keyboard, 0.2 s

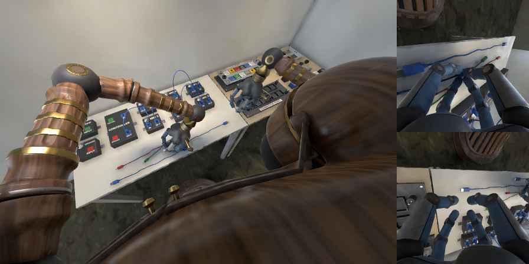R 234 619 496, -29 94 -17, -93 -24 27, 36, tips 0 -28 179, 27 0 179, 0 28 179, -27 0 179. L -174 718 281, -58 75 -31, -15 -47 -87, 14, tips 0 15 176, 19 4 178, -3 -18 177, -14 0 175. Base. Camera 758, 0 88 47, 100 0 0

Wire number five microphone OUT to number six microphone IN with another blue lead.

R> a7 f3 s4 i2 l4 L> d4 r5 w2 i5 l10 x14
